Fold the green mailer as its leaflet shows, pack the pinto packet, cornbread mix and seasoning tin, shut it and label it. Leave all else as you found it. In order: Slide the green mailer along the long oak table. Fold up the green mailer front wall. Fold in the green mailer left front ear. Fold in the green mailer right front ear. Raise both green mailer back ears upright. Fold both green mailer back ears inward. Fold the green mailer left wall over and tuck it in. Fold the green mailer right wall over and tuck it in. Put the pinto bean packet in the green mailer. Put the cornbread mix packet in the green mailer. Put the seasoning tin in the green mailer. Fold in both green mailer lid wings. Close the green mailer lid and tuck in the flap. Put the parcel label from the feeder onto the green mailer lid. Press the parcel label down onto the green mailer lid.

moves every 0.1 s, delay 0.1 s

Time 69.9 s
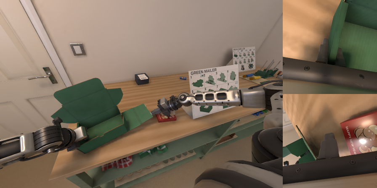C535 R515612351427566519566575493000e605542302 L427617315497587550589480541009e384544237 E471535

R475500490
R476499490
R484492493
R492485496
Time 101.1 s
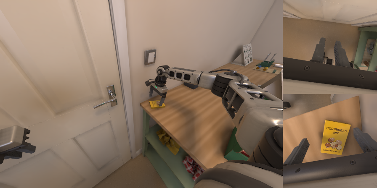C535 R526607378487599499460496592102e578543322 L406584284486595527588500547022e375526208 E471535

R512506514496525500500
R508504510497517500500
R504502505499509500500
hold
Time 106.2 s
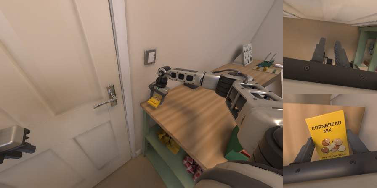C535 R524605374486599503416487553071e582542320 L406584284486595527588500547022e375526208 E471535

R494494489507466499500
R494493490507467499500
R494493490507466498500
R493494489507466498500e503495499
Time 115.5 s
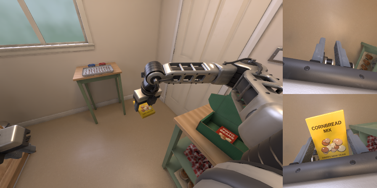C535 R503583337485595527588500548071e583532321 L406584284486595527588500547022e375526209 E471535

B431501495
B431501496
B433500496
B435500496
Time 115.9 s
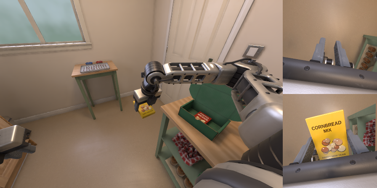C535 R503583337485595527588500548071e583532321 L406584284486595527588500547022e375526209 E471535

B439500496
B443500496
B448500497
B453500497
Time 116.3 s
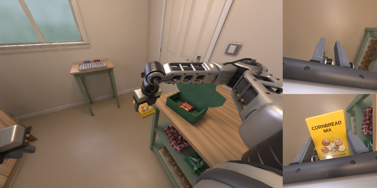C535 R503583337485595527588500548071e583532321 L406584284486595527588500547022e375526209 E471535

B460500497
B467500498
B473500499
B480500499
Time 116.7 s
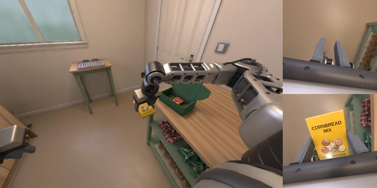C535 R503583337485595527588500548071e583532321 L406584284486595527588500547022e375526209 E471535

B489500499
B496500499
hold
hold
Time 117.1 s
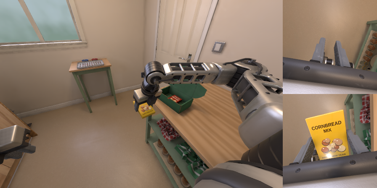C535 R503583336485595527588500548071e583532320 L406584284486595527588500547022e375526208 E471535

hold
R501500501500501500500
R509502508498506501500
R518503517496513501500
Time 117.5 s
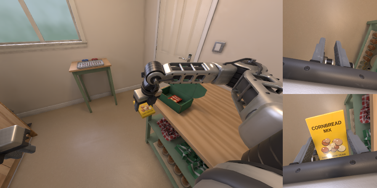C535 R505584339486596526591502542071e584533320 L406584284486595527588500547022e375526209 E471535

R529505527495521501500
R538507535494528502500
R543508539494531502500
R545508541494532501500
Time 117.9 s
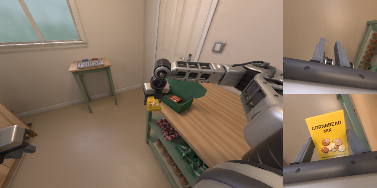C535 R520587352493597522600506506071e591534315 L406584284486595527588500547022e375526208 E471535

R545509541494533500500
R545509541495534500500
R545508541496534499500
R545508542497533498500e493498506
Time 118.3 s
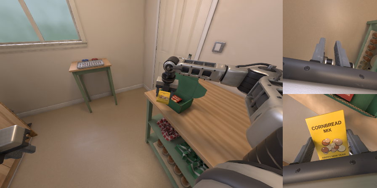C535 R543591373503599513586504449071e593535314 L406584284486595527588500547022e375526208 E471535

R543508541498532498500
R540506538499530498500
R531506529500524498500
R521504520500517498500
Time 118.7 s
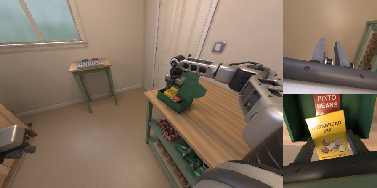C535 R558594386510599508561501421071e587536318 L406584284486595527588500547022e375526208 E471535

R511501511500508498500
hold
hold
hold
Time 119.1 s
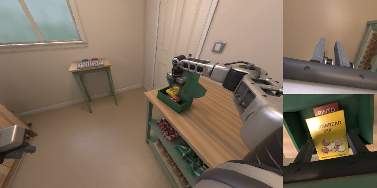C535 R561595389512599508555500417071e585536319 L406584284486595527588500547022e375526208 E471535

R504508503
R509517506
R507523505
R503525503
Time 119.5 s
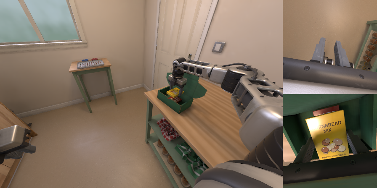C535 R563602391512599507555500417071e583538320 L406584284486595527588500547022e375526208 E471535

R501526501
R500525500
R500520500
R500515500
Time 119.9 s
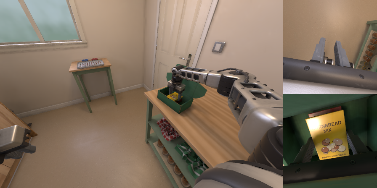C535 R564612391512599508555500417071e582542320 L406584284486595527588500547022e375526208 E471535

R499508500
R499502500500500500513
hold
hold
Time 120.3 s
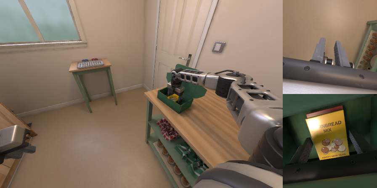C535 R563614391512599508555500417084e581543321 L406584284486595527588500547022e375526209 E471535

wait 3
R499488499
R498474499
R496460499502502501500
R495453500504507502500
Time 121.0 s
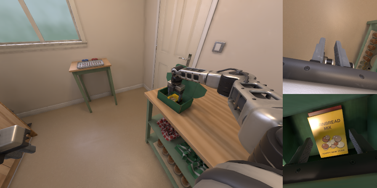C535 R563606391512599508555500417084e584539320 L406584284486595527588500547022e375526208 E471535

R494453504508517503500
R492457509513526506500
R492461511516529508500
R493463512516530510500
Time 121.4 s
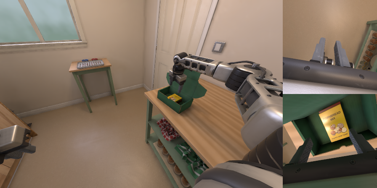C535 R560586393509597521528517406084e588534317 L406584284486595527588500547022e375526209 E471535

R493465511515530512500
R493466511515529513500
R494467511515528514500e507492494
R496467511515528516500
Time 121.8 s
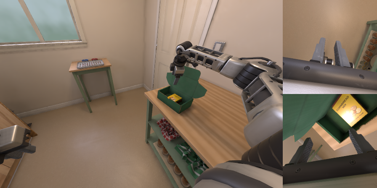C535 R557570398505591540480540411084e591531315 L406584284486595527588500547022e375526209 E471535

R497468511514527518500
R498469511514526519500
R499469512514526520500
R499469512513525522500
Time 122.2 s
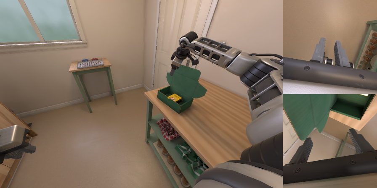C535 R556556403502581558436546438084e594530313 L406584284486595527588500547022e375526208 E471535

R501469513513523523500
R503469515513522524500
R504470515512520525500
R504471515511518525500
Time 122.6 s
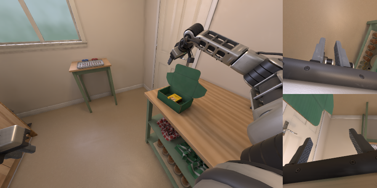C535 R556542409498568573407525474084e595529312 L406584284486595527588500547022e375526209 E471535

R504476513509514520500
R503483509506510514500
R502491505504505508500
hold
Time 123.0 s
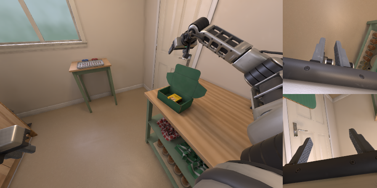C535 R558532414496558581400501494084e595529312 L406584284486595527588500547022e375526208 E471535

R501500500500500500500
hold
R499500500
B496500501
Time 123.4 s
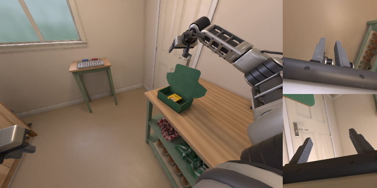C535 R558532414495557582400500494084e595529312 L406584284486595527588500547022e375526209 E471535

B489500502
B480500503
B472500504
B465500505
